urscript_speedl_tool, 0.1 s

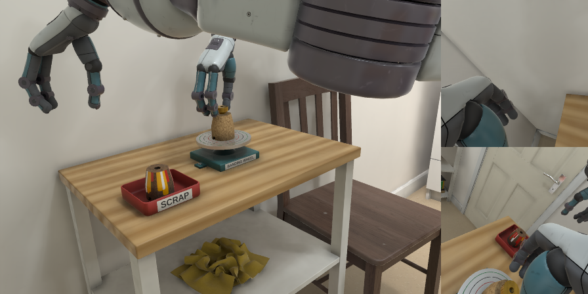R -16 205 873, -1 100 -1, -53 -1 -85, 45, tips 22 23 153, 30 88 154, 6 88 155. L -289 133 679, 0 100 0, 100 0 -8, 66, tips 22 -15 153, 30 -101 154, 6 -101 155. Camera 347, -2 34 94, 100 5 0

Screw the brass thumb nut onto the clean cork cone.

speedl(in_tool([0.060, 0.036, 0.000, 0.00, 0.00, 0.00]), a=5) # right
rq_move(191) # right
set_thumb([-0.001, 0.011, 0.000]) # right
set_index([0.000, 0.000, 0.000]) # right
set_middle([0.000, 0.000, 0.000]) # right
speedl(in_tool([0.000, 0.000, 0.000, 0.00, 0.00, 0.00]), a=5) # left
rq_move(115) # left
set_thumb([0.000, 0.000, 0.000]) # left
set_index([0.000, 0.000, 0.000]) # left
set_middle([0.000, 0.000, 0.000]) # left
